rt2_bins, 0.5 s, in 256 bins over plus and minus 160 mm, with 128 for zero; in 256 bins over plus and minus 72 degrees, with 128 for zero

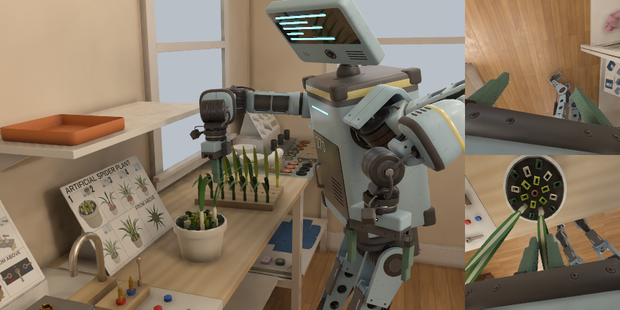R 426 -11 267, -4 4 -100, -51 -86 -1, 15. L 137 524 227, -1 2 -100, 63 -78 -2, 110. Base. Camera 517 1375 686, -9 -97 -24, -99 10 -2

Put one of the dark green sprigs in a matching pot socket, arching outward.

0 128 128 131 127 128 128 194 128 128 128 128 128 128 0 128 128 128
